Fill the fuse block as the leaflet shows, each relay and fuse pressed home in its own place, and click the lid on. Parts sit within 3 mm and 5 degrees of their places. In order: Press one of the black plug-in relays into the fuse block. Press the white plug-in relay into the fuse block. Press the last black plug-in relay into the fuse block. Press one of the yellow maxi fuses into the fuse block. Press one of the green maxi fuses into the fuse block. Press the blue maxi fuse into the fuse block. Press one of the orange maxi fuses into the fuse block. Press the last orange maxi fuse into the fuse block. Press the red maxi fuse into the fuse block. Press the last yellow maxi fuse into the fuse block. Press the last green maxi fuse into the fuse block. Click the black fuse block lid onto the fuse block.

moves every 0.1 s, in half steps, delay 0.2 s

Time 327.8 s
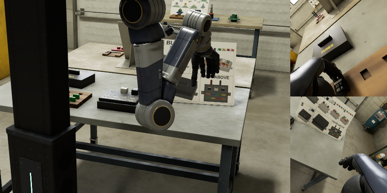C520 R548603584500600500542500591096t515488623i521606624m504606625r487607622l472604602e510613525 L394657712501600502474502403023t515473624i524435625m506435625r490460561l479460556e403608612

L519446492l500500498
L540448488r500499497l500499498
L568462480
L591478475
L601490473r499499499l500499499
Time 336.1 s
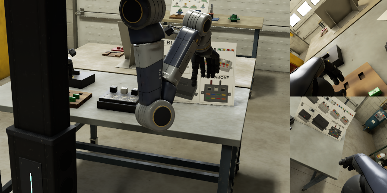C520 R548603583500600500542500591096t515488623i521606624m504606625r487607622l472604602e510613525 L406643697504599515473515405018t515469624i524437626m507437625r490460566l478461559e405614591

L429530501504500500500
L454532499
L478528500
L494518499
hold
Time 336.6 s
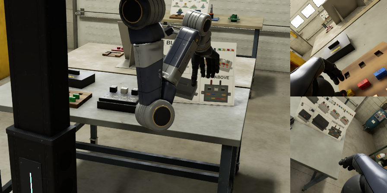C520 R548603584500600500542500591096t515488623i521606624m504606625r487607622l472604602e510613525 L388650697506598518474519405019t515470625i524436626m507437626r490460566l478461560e404613594

L501500497
hold
L499500498
L499510498
L499526498
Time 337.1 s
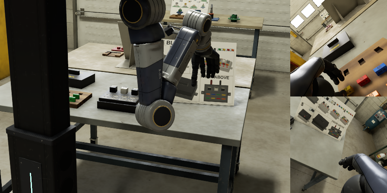C520 R548603584500600500542500591096t515488623i521606624m504606625r487607622l472604602e510613525 L387652698505598518474519405019t515470625i524436626m507437626r490460566l478461560e404613594

L498532497t500494500i500507500m500506500
L498526497
L501514497t500494500i499508499m500506500
Lt500495500i499508499m500506500
Lt500500499i500502499m500506499
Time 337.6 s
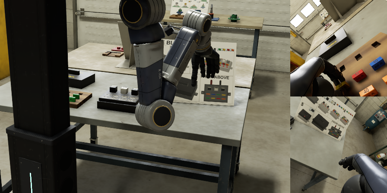C520 R548603584500600500542500591096t515488623i521606624m504606625r487607622l472604602e510613525 L387659697505598518474519405008t515465625i524442626m507442626r490460566l478461560e404613593

Lt501493497i499504498m499503498r500500499l501500499
Lt502485495i499505498m499504497r500500497l501500497
L499494498t502479493i498508497m499506496
L499480498t502481494r500500497l501500497
L499468498t502483494i498510496m500508496r500500497l501500497
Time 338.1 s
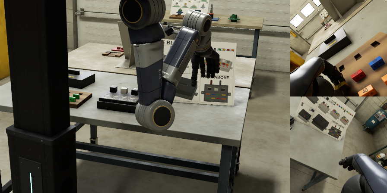C520 R548603584500600500542500591096t515488623i521606624m504606625r487607622l472604602e510613525 L387658697505598518474519405004t515463624i524444626m506444625r490460564l479461558e404614593

L502462499r500500497
L511454498r500500497l500500498
L524446494i498509497r500500497l500500498
L546452487
L573468481r499499498l500499498
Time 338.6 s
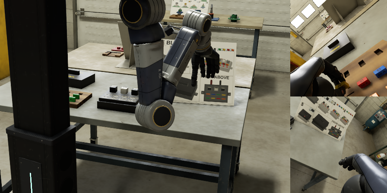C520 R548603584500600500542500591096t515488623i521606624m504606625r487607622l472604602e510613525 L390647697505598518474519405004t515463624i524445626m507444625r491460559l479461554e404614593

L593482478498500501500
L600492478
L600498478r500499499l500499499
L600500478499500498500
L602498477
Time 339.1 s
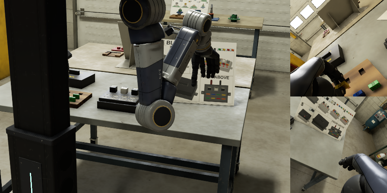C520 R548603583500600500542500591096t515488623i521606624m504606625r487607622l472604602e510613525 L414643692504598518474518405004t515463624i525445626m507444625r490459557l479460552e405614584

L601498475497502499500r500499499l500499499
L599500476
L600498478
L602498477
L601500475497500499500
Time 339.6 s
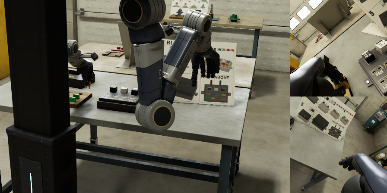C520 R548603583500600500542500591096t515488623i521606624m504606625r487607622l472604602e510613525 L442643686504599516473517405004t515463624i525445626m507444625r490458556l478458551e404614583

L599500476
L600498478
L599498476500500500500
L597498477
L590500480
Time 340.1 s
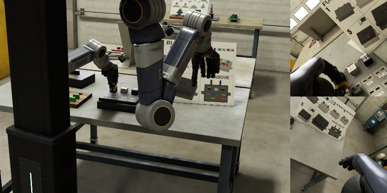C520 R548603583500600500542500591096t515488623i521606624m504606625r487607622l472604602e510613525 L470643680504599515473515405004t515463624i525445626m507444625r490458556l478458551e409614590

L576504482
L554510484497500499500
L528514491
L509512496
L501506497502500499500
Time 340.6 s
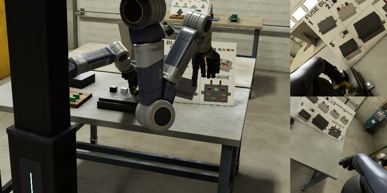C520 R548603583500600500542500591096t515488623i521606624m504606625r487607622l472604602e510613525 L488645676504599514473514405004t515463624i525445626m507444625r490458556l478458551e417612597

hold
hold
hold
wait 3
L496498500
hold
